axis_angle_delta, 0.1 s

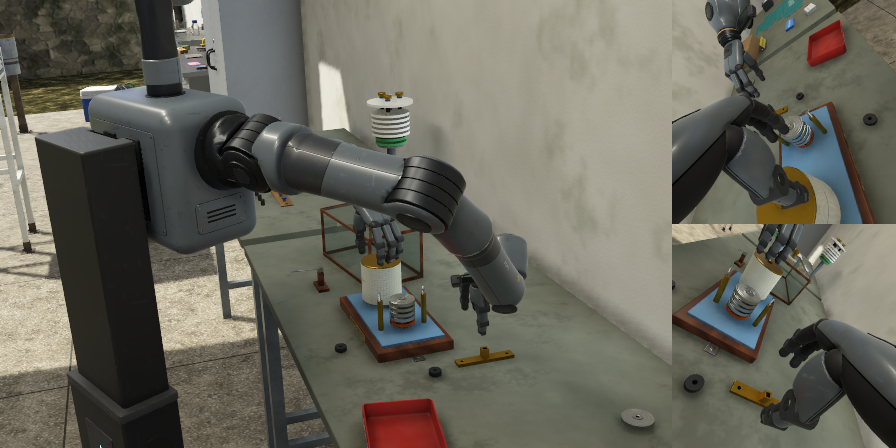R 495 -319 123, 9 12 -99, 57 81 15, 66, tips 16 7 124, 28 92 125, 6 87 125, -13 40 66. L 508 -16 173, 0 -2 -100, 15 99 -2, 68, tips 17 -4 124, 27 -89 125, 6 -89 125, -16 -88 121. Base. Camera -629 -1216 837, 61 71 -34, 74 -67 -6

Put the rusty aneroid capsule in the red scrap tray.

right position: -1.3 0.0 0.8; rotation: 0.24 0.04 0.97 3.8; gripper: 6.7; thumb: 0.0 -0.2 0.0; index: 0.0 -0.2 0.0; middle: 0.0 0.1 0.0; ring: 0.0 0.0 0.0
left position: -0.9 -5.4 -1.1; rotation: -0.02 0.00 -1.00 10.8; thumb: 0.0 0.0 0.0; index: 0.0 -0.1 0.0; middle: 0.0 0.0 0.0; ring: 0.0 0.0 0.0
base: 0.0 0.0 0.0
